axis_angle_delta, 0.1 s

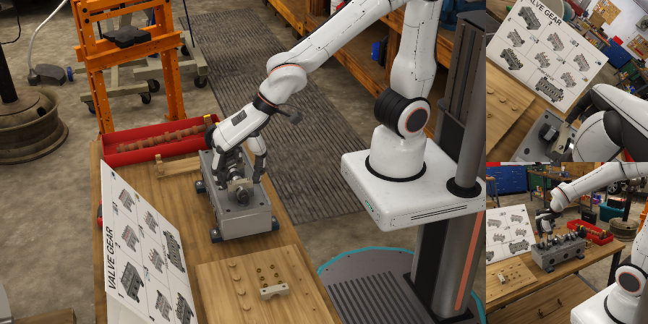R 540 88 157, 0 0 -100, 100 1 0, 41, tips 22 23 177, 21 107 178, 9 64 89, -15 61 79, -31 59 72. Base. Camera 758 1172 958, -17 -81 -56, -97 24 -5

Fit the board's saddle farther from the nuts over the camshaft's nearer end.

position: 0.0 0.0 0.9; gripper: 4.2; thumb: 0.0 -0.2 0.0; index: 0.0 0.2 0.0; middle: 0.0 0.0 0.0; ring: 0.0 0.0 0.0; little: 0.1 0.0 0.0
base: 0.0 0.0 0.0
